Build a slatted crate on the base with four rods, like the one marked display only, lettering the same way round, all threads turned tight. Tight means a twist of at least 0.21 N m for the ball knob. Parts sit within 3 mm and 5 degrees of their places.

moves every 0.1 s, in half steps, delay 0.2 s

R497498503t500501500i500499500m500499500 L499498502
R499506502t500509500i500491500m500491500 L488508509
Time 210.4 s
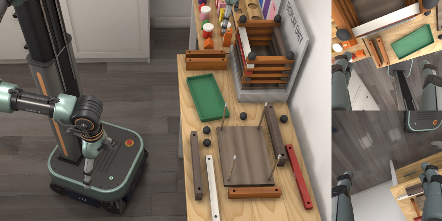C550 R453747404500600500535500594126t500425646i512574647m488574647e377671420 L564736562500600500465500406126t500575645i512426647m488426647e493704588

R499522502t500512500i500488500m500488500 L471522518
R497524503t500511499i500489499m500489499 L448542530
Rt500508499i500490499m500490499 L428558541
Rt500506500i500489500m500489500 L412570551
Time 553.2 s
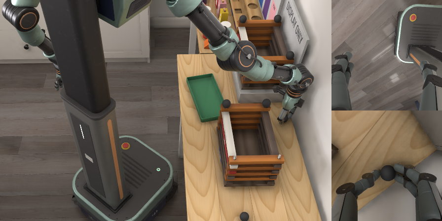C550 R622808496500600500565500576024t500480644i512521646m488521646e556708477 L390844560500600500577500436126t500575645i512426647m488426647e376711535

Rt500528486i500478490m500479491
Rt500528486
Ri500478491m500479492
R498494501
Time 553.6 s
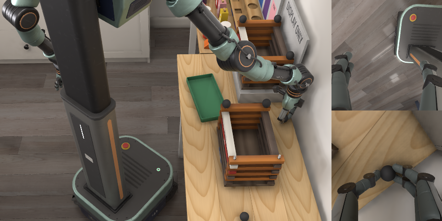C550 R622808496500600500565500576020t500482644i512518646m488518645e556708477 L390844560500600500577500436126t500575645i512426647m488426647e376711535

R498474501
R498448501502496499500
R495416503502488499500
R488396508500480500500
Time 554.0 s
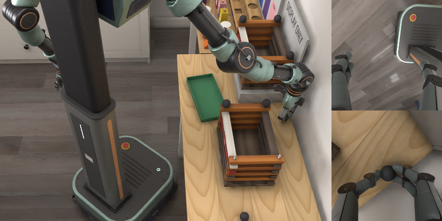C550 R622803496500600500564500577019t500482644i512518646m488518646e555708472 L390844561500600500577500436126t500575645i512426647m488426647e376711535

R482382516500466500500
R475374528500448500500
R467372538499428503500
R461376547499416503500
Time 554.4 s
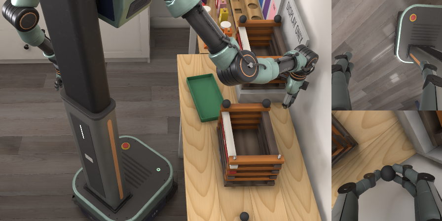C550 R620783498501600500550499587019t500482644i512518646m488518646e554703460 L390844560500600500577500436126t500575645i512426647m488426647e376711535

R459376551501406502500
R457378552501402502500
R459388551500402500500
R457400552500400500500
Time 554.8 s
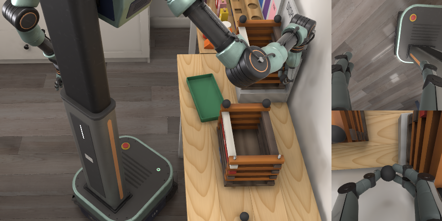C550 R611755509500600500483500599019t500482644i512518646m488518646e560689448 L390844560500600500577500436126t500575645i512426647m488426647e376711535

R459430551501404502500
R462458548501408502500
R468482542500422500500
R476496532500440500500
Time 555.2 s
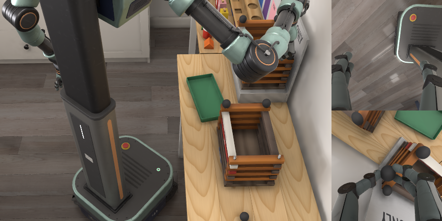C550 R603741518500600500430500571019t500482644i512518646m488518646e563687449 L390844560500600500577500436126t500575645i512426647m488426647e376711535

R485500517498466501500
R492500505
R498498501500498500500
hold
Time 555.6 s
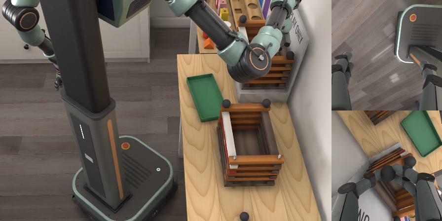C550 R599740523500600500409500542019t500482644i512518646m488518646e561695455 L390844560500600500577500436126t500575645i512426647m488426647e376711535

hold
B499499494
B496497482
B492495467
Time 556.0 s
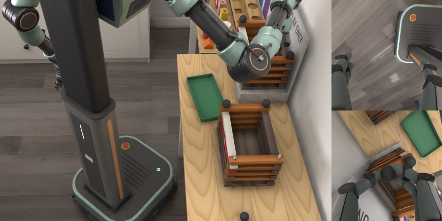C550 R599740523500600500409500541019t500482644i512518646m488518646e560695456 L390844560500600500577500436126t500575645i512426647m488426647e376711535

B488493453
B485491442
B482490431
B481490427
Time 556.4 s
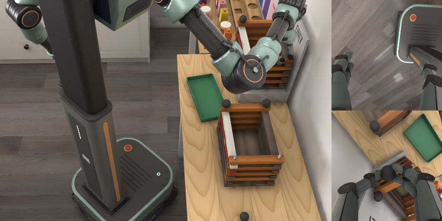C550 R599740499500600500415500553019t500482644i512518646m488518646e551695436 L396844563500600500568500427126t500575645i512426647m488426647e378711539

B480489424
R496498504 B481489424
B482490429
B484491436
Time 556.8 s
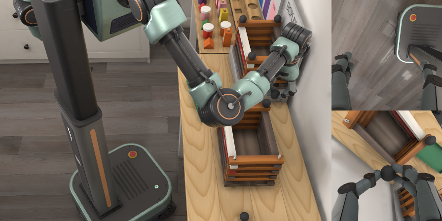C550 R592740463500600500427500568019t500482644i512518646m488518646e536695414 L405844563500600500553500415126t500575645i512426647m488426647e382711543

B486492445
B490494459
B494496474
R500498504 B497499489
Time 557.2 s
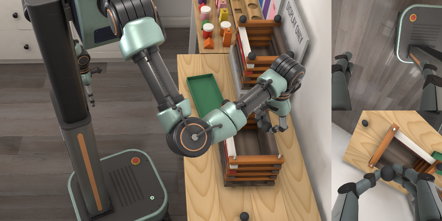C550 R579740431500600500440500580019t500482644i512518646m488518646e515695392 L412843563500600500538500407126t500575645i512426647m488426647e387711547

hold
hold
hold
hold
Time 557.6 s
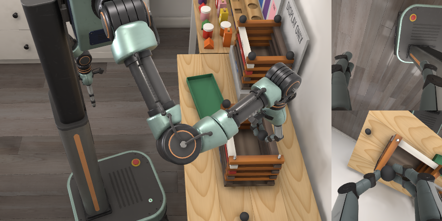C550 R576740426500600500442500582019t500482644i512518646m488518646e508695387 L414844563500600500535500406126t500575645i512426647m488426647e388711548

hold
hold
hold
hold
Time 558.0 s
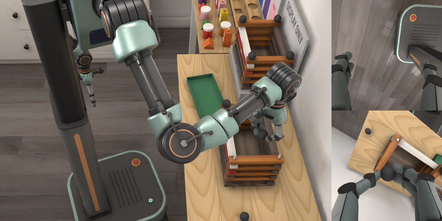C550 R576740426500600500442500582019t500482644i512518646m488518646e509695387 L414844563500600500535500406126t500575645i512426647m488426647e388711548

R512510504500486500500
R526524506500470500500
R544542511500448500500
R556554513500434500500
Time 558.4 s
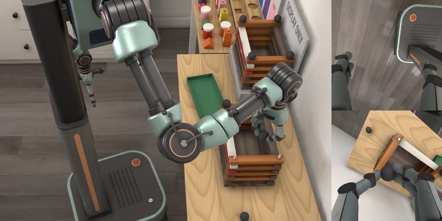C550 R578741426500600500437500578019t500482644i512518646m488518646e509696388 L414844563500600500535500406126t500575645i512426647m488426647e388711548

R564564515500426500500
R563560514499428497500
R548544511499444497500
R530528506499462497500
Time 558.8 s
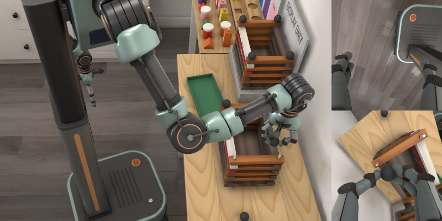C550 R590753429499600501409499541019t500482644i512518646m488518646e514706404 L414844563500600500535500406126t500575645i512426647m488426647e388711548

R514514503499478497500
R506506501499488497500
R502502501
hold
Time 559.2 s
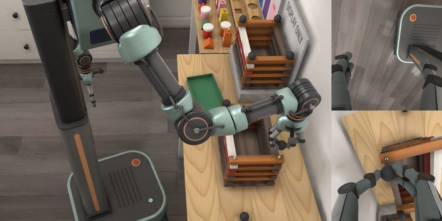C550 R596759430500600500402500517019t500482644i512518646m488518646e519708412 L414844563500600500535500406126t500575645i512426647m488426647e388711548

hold
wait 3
R496498498
hold
hold
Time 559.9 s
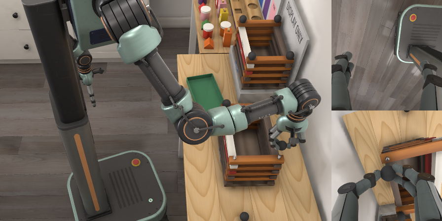C550 R596759430500600500401500516019t500482644i512518646m488518646e519709413 L414844563500600500535500406126t500575645i512426647m488426647e388711548

hold
R496506489500482500500
R496514482500468500500
R497518480500468500500
R497518487500478500500
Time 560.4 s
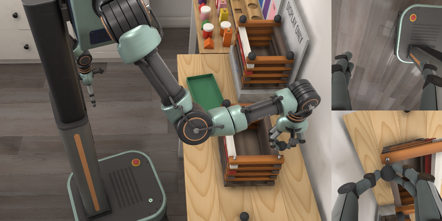C550 R596760429500600500401500512019t500482644i512518646m488518646e518708412 L414844563500600500535500406126t500575645i512426647m488426647e388711548

R496518494500488500500
R498518499
R497516501
R497514501
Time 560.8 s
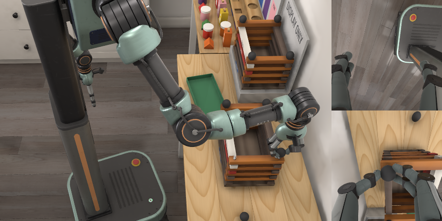C550 R596764426500600500400500495019t500482644i512518646m488518646e518709411 L414844563500600500535500406126t500575645i512426647m488426647e388711548

R497508501
hold
hold
hold
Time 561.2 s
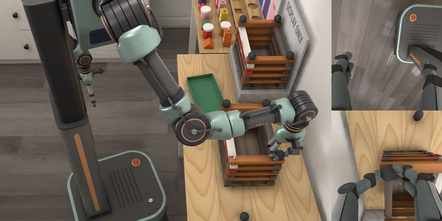C550 R596767426500600500400500495019t500482644i512518646m488518646e517709412 L414844563500600500535500406126t500575645i512426647m488426647e388711548

R498502499500548500500
R499500497500594500500
R499500497500620500500
R499500497500618500500
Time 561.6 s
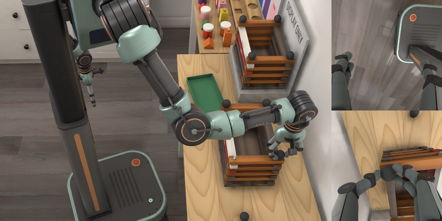C550 R596767426500600500401500516019t500482644i512518646m488518646e517709412 L414844563500600500535500406126t500575645i512426647m488426647e388711548

R498500499500620500500
R496500498500622500500
R496500498500622500500
R496500498500620500500
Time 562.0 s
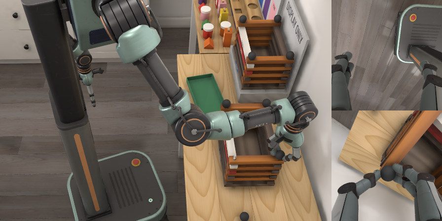C550 R595767426500600500455500589019t500482644i512518646m488518646e517709411 L414844563500600500535500406126t500575645i512426647m488426647e388711548

R498500499497620501500
R498500499499620502500
R498500499500620500500
R498500499498620499500
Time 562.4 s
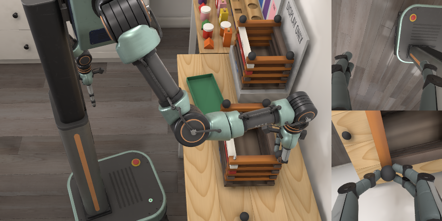C550 R595767426499600500527500596019t500482644i512518646m488518646e517709411 L414844563500600500535500406126t500575645i512426647m488426647e388711548

R497500501498622499500
R497500501500620500500
R498500499500618500500
R498500499500618500500
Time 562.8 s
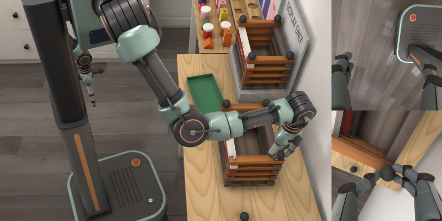C550 R594767426500600500590500543019t500482644i512518646m488518646e516709411 L414844563500600500535500406126t500575645i512426647m488426647e388711548

R497500501499620502500
R499500502499620502500
R500500500500620500500
R500500500500618500500
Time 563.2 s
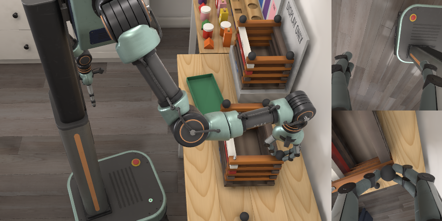C550 R594767426500600500587500451019t500482644i512518646m488518646e517709411 L414844563500600500535500406126t500575645i512426647m488426647e388711548

R500500500500620500500
R500500500499622502500
R500500500500622500500
R500500500500620500500
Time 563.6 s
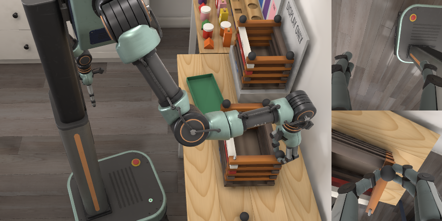C550 R595767427500600500532500405019t500482644i512518646m488518646e517709412 L414844563500600500535500406126t500575645i512426647m488426647e388711548

R500498500500618500500
R501498498500620500500
R501498498500618500500
R499498497500614500500
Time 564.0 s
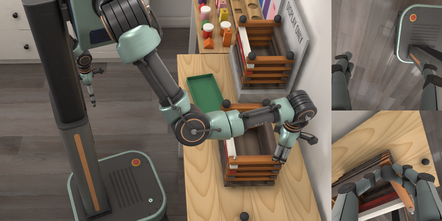C550 R595767427500600500442500419019t500482644i512518646m488518646e517709412 L414844563500600500535500406126t500575645i512426647m488426647e388711548

R498498499500574500500
R498498499500530500500
hold
hold
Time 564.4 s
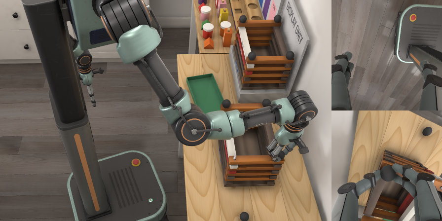C550 R595767427500600500408500461019t500482644i512518646m488518646e517709412 L414844563500600500535500406126t500575645i512426647m488426647e388711548

Rt500521490i500483493m500484494
Rt500507497i500494498m500494498
Rt500499500i500501500m500501500
Rt500498500i500502500m500502500
Rt500498500i500503500m500503500
Rt500498500i500503500m500503500
hold
Rt500499500i500502500
R497498501500492500500t500498500m500501500
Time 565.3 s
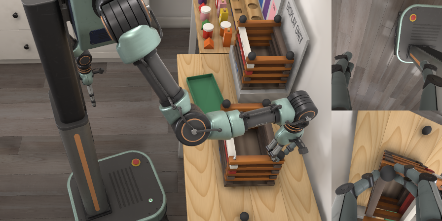C550 R595767426500600500408500461028t500478645i512522646m488522646e517709412 L414844563500600500535500406126t500575645i512426647m488426647e388711548

R497498501500452500500i500501500m500501500
R497498501500410500500t500498500i500501500m500501500
R497498501500386500500
R497498501500382500500t500499500
R496498500500380500500t500499500m500501500
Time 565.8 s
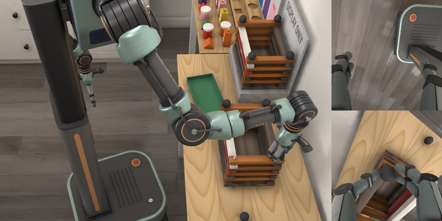C550 R595767426500600500432500427031t500475645i512524646m488524646e517709412 L414844563500600500535500406126t500575645i512426647m488426647e388711548

R496498500500382500500t500499500
R496496500502380501500t500500501
R497498501502380501500
R497498501501380498500
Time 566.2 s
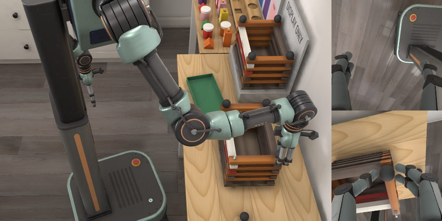C550 R595767426500600499499499400033t500474645i512524646m488524646e517709412 L414844563500600500535500406126t500575645i512426647m488426647e388711548

R498498499501378498500
R496498498500378500500
R498498499500380500500
R498498499500380500500
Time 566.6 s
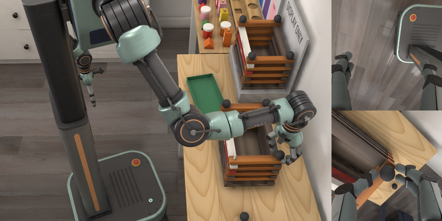C550 R595767426500600500574500433033t500475646i512524646m488525646e517709411 L414844563500600500535500406126t500575645i512426647m488426647e388711548

R498496499500382500500
R498498499500382500500
R498498499500380500500
R498498499500380500500
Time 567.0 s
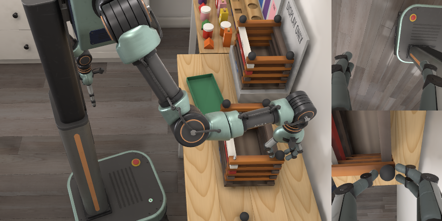C550 R595767426500600500599500511033t500475646i512524646m488525646e517709411 L414844563500600500535500406126t500575645i512426647m488426647e388711548

R500498500500380500500
R500498500502380501500
R500498500502380501500
R500498500500380500500
